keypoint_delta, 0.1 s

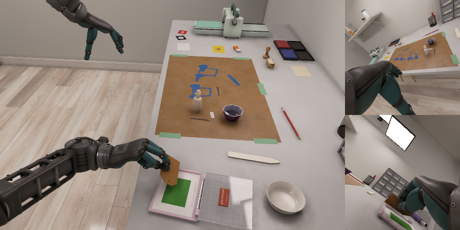R -12 533 487, 83 54 -13, 54 -84 -7, 0, tips 15 42 124, 23 53 125, 8 52 125, -10 42 56. L -222 389 852, 0 100 0, -86 0 -52, 96, tips 15 12 123, 21 -106 124, 4 -106 125, -13 -107 122. Base. Camera 1336, 1 60 80, 100 -2 0

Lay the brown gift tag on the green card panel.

R524503475487511480489512478t502516493i498492496m497491495r500500500 L500500500
